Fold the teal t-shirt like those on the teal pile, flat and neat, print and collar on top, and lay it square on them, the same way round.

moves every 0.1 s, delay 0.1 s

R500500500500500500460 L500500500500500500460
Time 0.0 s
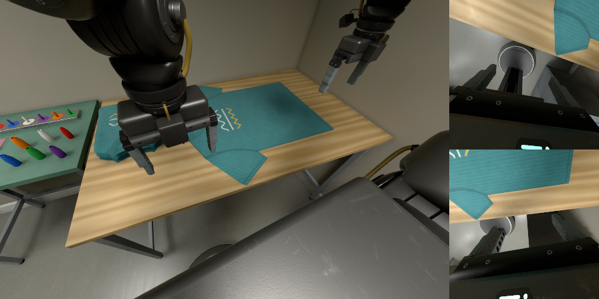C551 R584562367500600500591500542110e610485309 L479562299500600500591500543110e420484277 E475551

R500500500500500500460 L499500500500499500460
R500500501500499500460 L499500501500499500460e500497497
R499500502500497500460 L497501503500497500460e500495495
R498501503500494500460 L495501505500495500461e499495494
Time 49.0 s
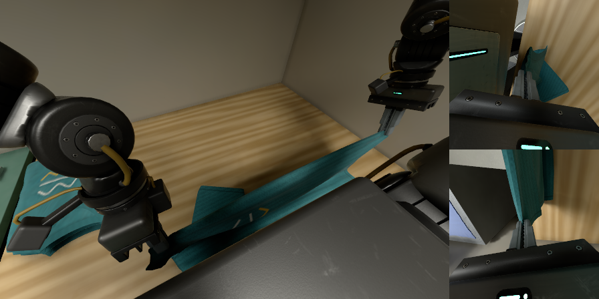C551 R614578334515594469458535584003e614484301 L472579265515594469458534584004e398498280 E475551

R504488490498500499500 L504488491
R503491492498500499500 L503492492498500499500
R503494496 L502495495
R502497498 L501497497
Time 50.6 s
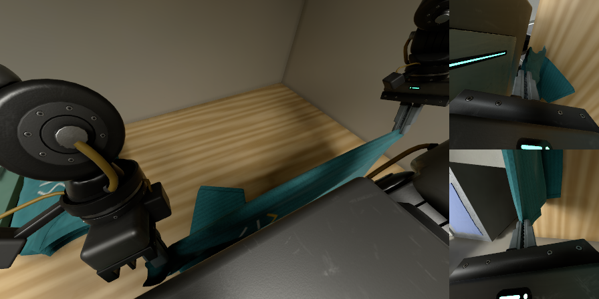C551 R616574330516593466459537583003e612481297 L475574261516593467458537583004e398496279 E475551

hold
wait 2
R500500501 L499500500
R499500502 L499500501
R498501504499500499500 L498501504
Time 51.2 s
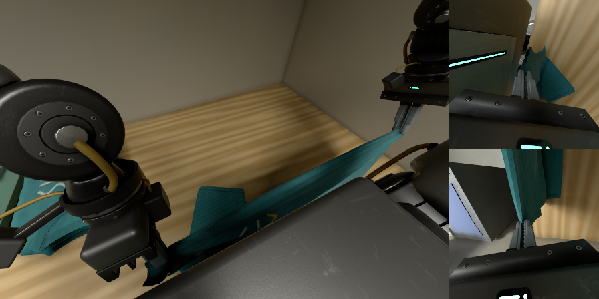C551 R616574330516593466459537583003e612481297 L474574261516593467458537583004e397496279 E475551

R497502506 L497502506499500499500
R496503509 L495504509
R494504511 L494506511
R493506512499500499500 L493507512499500500500
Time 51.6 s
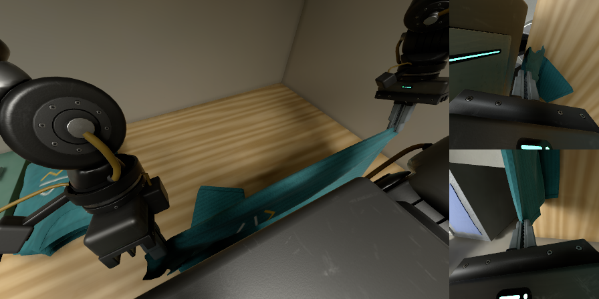C551 R614575334517592466459538583003e610482302 L473575264517592466459538583004e396498279 E475551

R493508513 L493508512498500500500
R494510514 L493511513
R494512513499500500500 L493513513
R494514512 L494515512
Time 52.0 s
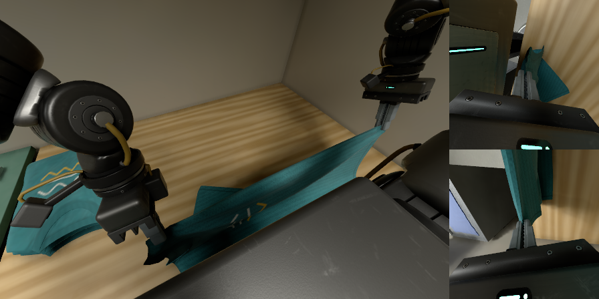C551 R611579339517592464459540582003e608484309 L470580270518592464459540582004e394502281 E475551

R494516512 L494516511
R494517512500500499500 L495517510499500499500e498510506
R495518511499500499500 L494518510
R495517510 L494518511
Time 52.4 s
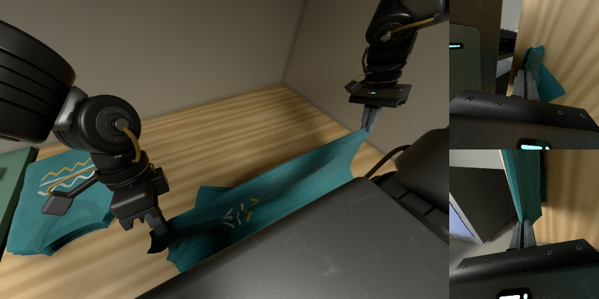C551 R609586344518591463460541582003e607489317 L468587274518591463459541581004e393507284 E475551

R495517511 L494517511
R494517511 L495516510499500500500
R495517510499500499500 L495516510
R495517510 L494517510
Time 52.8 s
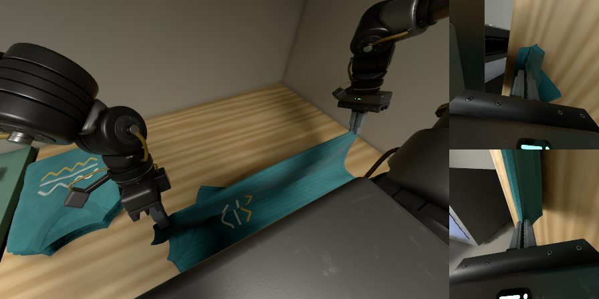C551 R606594349518591463460542582003e606494324 L465594279519591462459542581004e393512287 E475551

R495517511 L494517510
R494516510 L494517510499500499500
R495516510499500500500 L495517510
R495517510 L494517510499500500500
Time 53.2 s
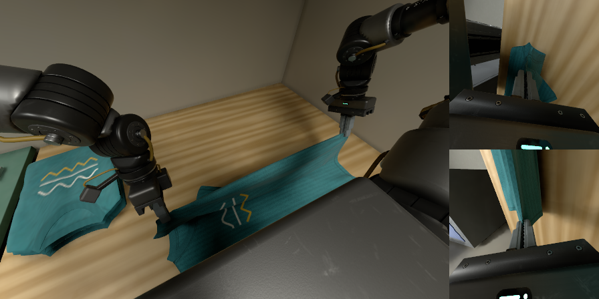C551 R604601353519590462460543581003e603499331 L463601283519590462460543581004e392518289 E475551

R495516511499500499500 L494516511499500500500
R494516511 L494515511
R494515512 L494515511
R494514512499500500500 L494515512499500500500
